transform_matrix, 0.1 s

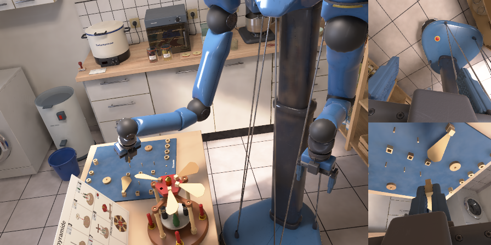R 513 -424 196, -9 -44 -89, 98 -20 0, 12. L 220 235 175, 0 0 -100, 0 -100 0, 94. Base. Camera 1005 470 1008, -56 -60 -57, -65 75 -14
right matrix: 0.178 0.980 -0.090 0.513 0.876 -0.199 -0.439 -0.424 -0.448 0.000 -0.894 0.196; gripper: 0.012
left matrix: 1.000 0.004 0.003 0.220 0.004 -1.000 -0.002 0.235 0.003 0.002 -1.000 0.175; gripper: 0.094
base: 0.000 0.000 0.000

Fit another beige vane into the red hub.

right matrix: 0.042 0.999 -0.021 0.519 0.888 -0.047 -0.457 -0.404 -0.457 0.001 -0.889 0.223; gripper: 0.000
